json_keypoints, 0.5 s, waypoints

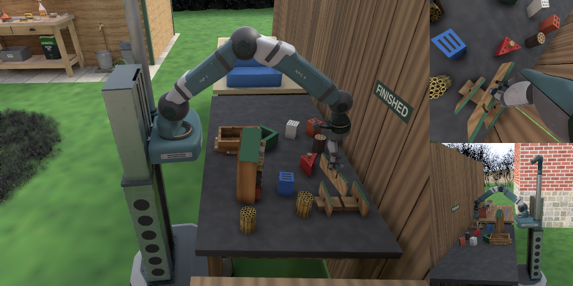R 626 -202 970, 5 -64 -77, 25 75 -61, 0, tips 41 54 117, 21 48 121, 4 48 120. Base. Camera 141 -942 1599, 6 83 -55, 100 -9 -3
{"arm": {"points": [620.0, -125.4, 1061.9, 623.6, -209.5, 975.8, 628.6, -194.4, 963.6], "thumb": [40.9, 54.3, 117.4], "index": [21.2, 48.1, 121.3], "middle": [4.3, 48.1, 120.0]}, "base": [0.0, 0.0, 0.000]}

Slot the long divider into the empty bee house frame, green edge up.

{"arm": {"points": [525.3, -11.9, 1091.3, 548.5, -93.1, 1005.5, 548.8, -77.4, 993.0], "thumb": [27.9, 55.8, 118.9], "index": [21.1, 44.3, 119.4], "middle": [5.0, 48.3, 120.2]}}
